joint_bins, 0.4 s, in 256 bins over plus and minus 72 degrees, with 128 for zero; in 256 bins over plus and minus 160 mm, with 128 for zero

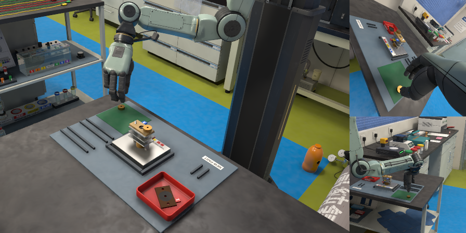R joints 41 6 92 36 -87 -72, 494 -196 79, 0 0 -100, 84 55 0, 36, tips 19 29 149, 30 84 150, 8 84 150, -13 48 79. Torso joints 762. Base. Camera 1066 585 641, -61 -57 -56, -71 70 8

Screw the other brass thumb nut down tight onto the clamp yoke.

130 131 116 130 129 116 80 128 128 128 128 128 128 128 128 128 128 128 128 128 128 128 128
